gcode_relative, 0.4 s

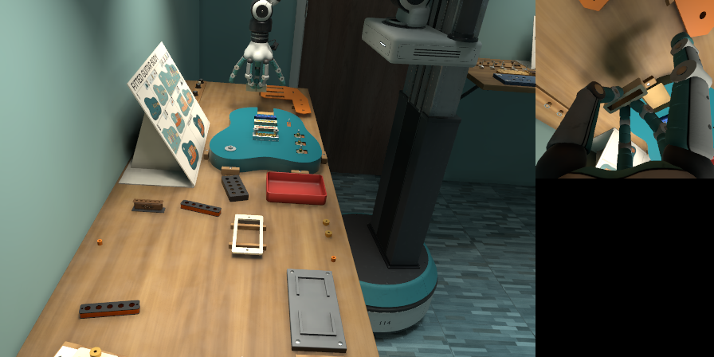R 543 -20 108, 0 -1 -100, 9 100 -1, 17, tips 0 -17 146, 94 -30 143, 9 14 146, -9 14 146, -89 -29 145. Base. Camera 682 1533 600, -12 -87 -49, -99 9 7

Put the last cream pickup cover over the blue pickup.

G91 G1 X-16.3 Y107.2 Z-3.5 A0.0 B0.0 C0.0 S2.7
M100 (index) -3.3 0.0 1.0
M100 (middle) 1.1 -0.1 0.0
M100 (ring) -1.4 -0.3 0.0
